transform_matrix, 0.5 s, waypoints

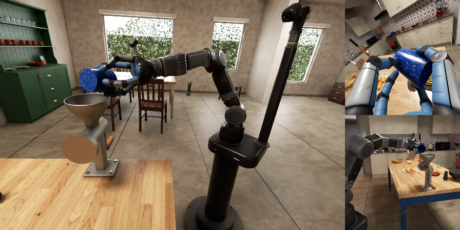R 713 -168 406, 94 -31 -14, -23 -29 -93, 63, tips 0 -24 146, 54 -4 149, -5 55 149, -24 0 146. Camera 946 309 498, -70 -60 -39, -67 74 5
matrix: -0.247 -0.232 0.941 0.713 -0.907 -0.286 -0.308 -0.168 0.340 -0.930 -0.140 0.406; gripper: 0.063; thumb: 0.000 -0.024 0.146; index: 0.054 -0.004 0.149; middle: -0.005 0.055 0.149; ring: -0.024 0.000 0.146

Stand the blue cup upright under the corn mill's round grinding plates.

matrix: 0.086 -0.433 0.897 0.675 -0.656 -0.702 -0.276 -0.118 0.750 -0.565 -0.344 0.334; gripper: 0.047; index: 0.044 0.003 0.148; middle: 0.002 0.044 0.148
